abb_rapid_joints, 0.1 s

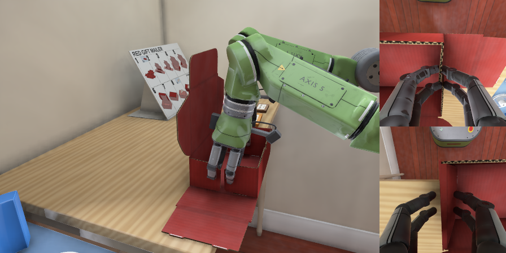R joints -10 -3 65 46 128 138 47, 531 -116 44, 0 0 -100, -2 100 0, 33, tips 19 -20 146, 18 29 147, -18 29 147, -18 -21 147. L joints -12 -12 60 66 44 -129 -31, 526 111 43, 19 0 -98, -2 100 0, 0, tips 18 1 144, 18 -12 144, -18 -7 143, -18 7 144. Torso joints 648. Base. Camera 378 621 357, 37 -86 -35, -92 -39 -3
T_ROB_R: MoveAbsJ [-10.1,-3.3,65.3,45.6,128.0,137.5,46.8], vmax, fine, tool0;
T_ROB_R: g_MoveTo 33.0;
T_ROB_R: Set_thumb [18.7,-20.0,146.4];
T_ROB_R: Set_index [18.4,29.0,146.9];
T_ROB_R: Set_middle [-18.4,29.4,146.7];
T_ROB_R: Set_ring [-18.4,-20.7,146.6];
T_ROB_L: MoveAbsJ [-12.4,-12.4,60.0,65.8,43.5,-128.8,-31.1], vmax, fine, tool0;
T_ROB_L: g_MoveTo 0.0;
T_ROB_L: Set_thumb [18.2,1.3,143.8];
T_ROB_L: Set_index [18.4,-12.0,144.2];
T_ROB_L: Set_middle [-18.4,-6.6,143.4];
T_ROB_L: Set_ring [-18.4,7.2,143.9];
Set_torso [647.8];
Set_base [0.0,0.0,0.0];

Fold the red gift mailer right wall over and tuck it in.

T_ROB_R: MoveAbsJ [-10.3,-3.2,64.8,45.8,128.2,137.1,47.3], vmax, fine, tool0;
T_ROB_R: g_MoveTo 27.5;
T_ROB_R: Set_thumb [18.8,-15.0,146.4];
T_ROB_R: Set_index [18.4,27.6,146.9];
T_ROB_R: Set_middle [-18.4,29.4,145.7];
T_ROB_R: Set_ring [-18.4,-15.7,146.6];
T_ROB_L: MoveAbsJ [-12.4,-12.1,59.6,65.6,43.3,-128.5,-31.3], vmax, fine, tool0;
T_ROB_L: Set_thumb [18.5,-14.5,133.9];
T_ROB_L: Set_index [18.4,3.5,138.2];
T_ROB_L: Set_middle [-18.4,6.7,137.2];
T_ROB_L: Set_ring [-18.4,-6.2,137.8];
Set_base [0.1,0.0,0.0];
